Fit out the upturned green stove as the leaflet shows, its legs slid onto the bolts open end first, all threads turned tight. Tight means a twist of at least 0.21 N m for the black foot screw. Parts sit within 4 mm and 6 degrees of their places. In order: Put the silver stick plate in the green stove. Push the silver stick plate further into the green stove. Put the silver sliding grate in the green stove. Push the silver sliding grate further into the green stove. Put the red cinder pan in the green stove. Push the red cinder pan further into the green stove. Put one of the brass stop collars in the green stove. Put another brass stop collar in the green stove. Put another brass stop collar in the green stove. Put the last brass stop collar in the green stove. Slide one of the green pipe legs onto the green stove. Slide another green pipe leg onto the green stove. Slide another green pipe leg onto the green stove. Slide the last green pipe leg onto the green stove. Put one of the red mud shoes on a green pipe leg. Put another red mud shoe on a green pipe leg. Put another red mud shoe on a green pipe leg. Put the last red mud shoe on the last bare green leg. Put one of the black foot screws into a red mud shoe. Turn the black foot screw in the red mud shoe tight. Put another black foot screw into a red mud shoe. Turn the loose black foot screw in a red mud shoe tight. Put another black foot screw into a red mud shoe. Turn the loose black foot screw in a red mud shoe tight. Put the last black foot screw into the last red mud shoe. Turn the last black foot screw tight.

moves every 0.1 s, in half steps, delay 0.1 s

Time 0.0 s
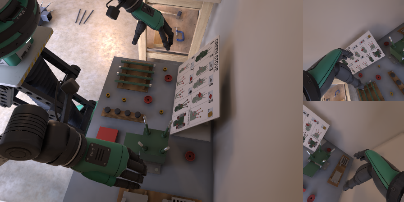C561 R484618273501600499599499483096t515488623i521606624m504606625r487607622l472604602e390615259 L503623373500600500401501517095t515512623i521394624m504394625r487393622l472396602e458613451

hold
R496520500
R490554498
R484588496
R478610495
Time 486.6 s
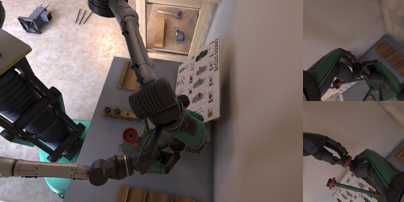C561 R521637292564494577576519438000t517546623i522554625m505548623r490543556l478542551e390615274 L522624288488598516404485524034t518477624i524425626m505430625r490459559l478459554e475573366

Lt497501500r500501505
Lt499499500i500502500r500500504l501502504
Lr500500502
Rt503530483i497483493m499489493 Li500501500r500500502l501501503
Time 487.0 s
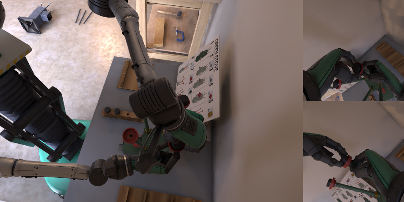C561 R521637292564494577576519438000t517546623i522554625m505548623r490543556l478542551e390615274 L522624288488598516404485524033t515478624i524429625m506429625r490460564l478461558e475573366

R481510463t501512495i499493498m500495498 L494494492
Rt500499500i501500500m499500500 L494492490
R483510466i503500499m499501499 L494490490
R487508472t500500499i501500499m499500498 L496488492
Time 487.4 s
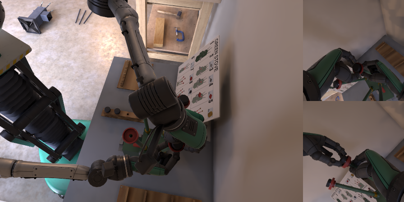C561 R520638290565494576576519437001t517540624i522558626m505554626r490543556l478542551e390615274 L522623287488598516404485524033t515477624i523429625m506429625r490460566l479461559e475573366

R491508478t500502498i501500499m500497497 L498486492
R494506484t500499498i500502499m500499496r500499501l500500501 L500486494
R496504486t499492499i501509500m501506497r500498503l500498503 L500486496
R498504490t499484499i501517499m501514497r500498506l501497504 L500488496
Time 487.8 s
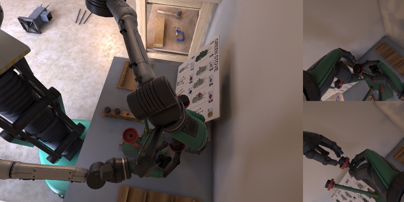C561 R520638288565495575575519436015t516532624i523564625m506561624r490542558l478541553e390615274 L522620286488598516404485524033t515477624i523429625m506429625r490460566l479461559e475572365

Rt498484499i501514500m501515498r500500505l500499504 L498490496
R502498504t499490500i501505500m501510500r500499503l500500502 L500494500
Rt500498501i500498501m500502502r500500502l500500502
Rt500502501r500500502
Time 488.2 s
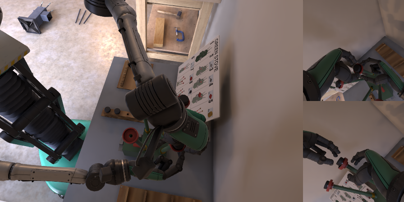C561 R520638288565495575575519436038t515520624i524573625m507573624r490541562l478540556e390615274 L522619286489598516404485524033t515477624i523429625m506429625r490460566l479461559e475571365

Ri500498500r500500502l501500502
Rr500500502
Rl500500502
Rr500500502
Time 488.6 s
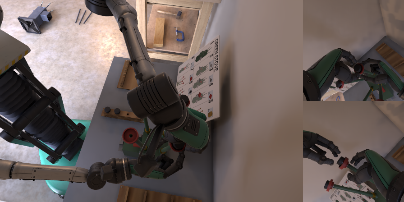C561 R520638288565495575575519437034t515522624i524571625m506572625r490541565l478540559e390615274 L522619286489598516404485524033t515477624i523429625m506429625r490460566l479461559e475571365

Rr500499501
Rr500499501l501499501 L502500504
L504500506
L504500504
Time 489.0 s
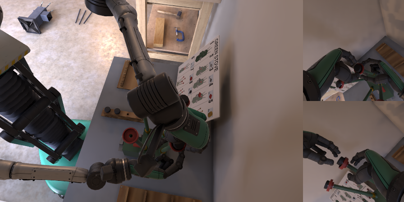C561 R520638289565495575575519437034t515522624i524571625m506572625r490540566l479539560e390615274 L522619287489598516404485524033t515477624i523429625m506429625r490460566l479461559e475571365

hold
hold
L498500500500498500500m500499500
R504498504 L498500500500490500500
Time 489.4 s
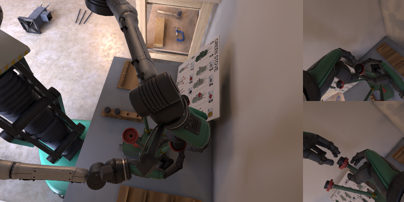C561 R520638288565495575575519437034t515522624i524571625m506572625r490540566l479539560e390615274 L522619287488598516404485523033t515477624i523429625m506429625r490460566l479461559e475572365

R508496508e508492500 L498500500502482498500
R508494512e510492500 L500498500504474496500
R508496508e508494502 L500498500506468494500
R506494506498500500500e506496502 L498500500506466494500
